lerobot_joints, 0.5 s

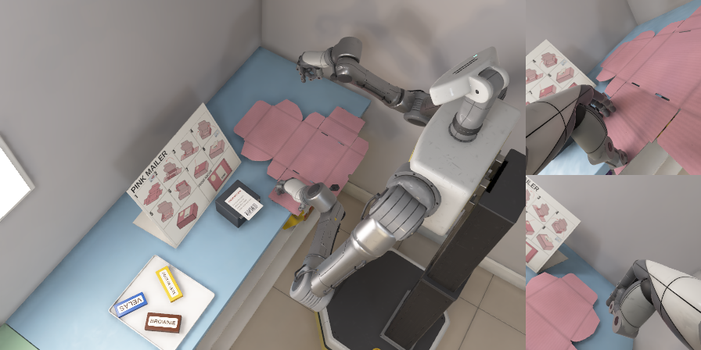R joints 20 21 -15 117 16 -84 19, 635 -230 1054, 15 3 -99, 97 20 15, 0, tips 22 47 87, 19 51 134, 7 47 80, -11 43 71. L joints 14 30 -71 102 -19 -62 73, 460 67 800, 10 1 -99, -97 22 -10, 76, tips 11 -4 133, 25 -97 136, 6 -95 135, -11 -98 131. Torso joints 891. Base. Camera -19 916 2527, 31 -43 -85, -80 -60 1
{"right_j1.pos": 19.6, "right_j2.pos": 21.3, "right_j3.pos": -15.0, "right_j4.pos": 117.4, "right_j5.pos": 15.6, "right_j6.pos": -83.7, "right_j7.pos": 18.6, "right_grip.pos": 0, "right_thumb_x.pos": 22.5, "right_thumb_y.pos": 47.5, "right_thumb_z.pos": 86.8, "right_index_x.pos": 19.0, "right_index_y.pos": 50.9, "right_index_z.pos": 134.3, "right_middle_x.pos": 6.8, "right_middle_y.pos": 47.0, "right_middle_z.pos": 80.1, "right_ring_x.pos": -10.5, "right_ring_y.pos": 43.2, "right_ring_z.pos": 71.2, "left_j1.pos": 14.1, "left_j2.pos": 29.5, "left_j3.pos": -71.2, "left_j4.pos": 102.1, "left_j5.pos": -19.4, "left_j6.pos": -62.1, "left_j7.pos": 73.3, "left_grip.pos": 73, "left_thumb_x.pos": 11.0, "left_thumb_y.pos": -4.0, "left_thumb_z.pos": 133.5, "left_index_x.pos": 24.6, "left_index_y.pos": -96.8, "left_index_z.pos": 135.5, "left_middle_x.pos": 6.3, "left_middle_y.pos": -95.3, "left_middle_z.pos": 135.1, "left_ring_x.pos": -11.2, "left_ring_y.pos": -97.7, "left_ring_z.pos": 131.3, "t1.pos": 891.0, "forward.pos": 0.0, "left.pos": 0.0, "turn_left.pos": 0.0}

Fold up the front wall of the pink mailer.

{"right_j1.pos": 33.6, "right_j2.pos": 15.8, "right_j3.pos": -20.5, "right_j4.pos": 104.9, "right_j5.pos": 16.4, "right_j6.pos": -84.2, "right_j7.pos": 19.3, "right_grip.pos": 0, "right_thumb_x.pos": 22.9, "right_thumb_y.pos": 47.5, "right_thumb_z.pos": 86.9, "right_index_x.pos": 19.0, "right_index_y.pos": 51.0, "right_index_z.pos": 134.5, "right_middle_x.pos": 7.1, "right_middle_y.pos": 46.5, "right_middle_z.pos": 80.7, "right_ring_x.pos": -10.5, "right_ring_y.pos": 43.2, "right_ring_z.pos": 71.1, "left_j1.pos": 8.2, "left_j2.pos": 28.2, "left_j3.pos": -71.8, "left_j4.pos": 94.6, "left_j5.pos": -48.0, "left_j6.pos": -56.7, "left_j7.pos": 86.9, "left_grip.pos": 72, "left_thumb_x.pos": 11.1, "left_thumb_y.pos": -6.7, "left_thumb_z.pos": 134.0, "left_index_x.pos": 24.7, "left_index_y.pos": -96.2, "left_index_z.pos": 135.5, "left_middle_x.pos": 6.5, "left_middle_y.pos": -98.4, "left_middle_z.pos": 135.6, "left_ring_x.pos": -11.2, "left_ring_y.pos": -97.2, "left_ring_z.pos": 131.3, "t1.pos": 890.4, "forward.pos": 0.1, "left.pos": -0.3, "turn_left.pos": 0.0}
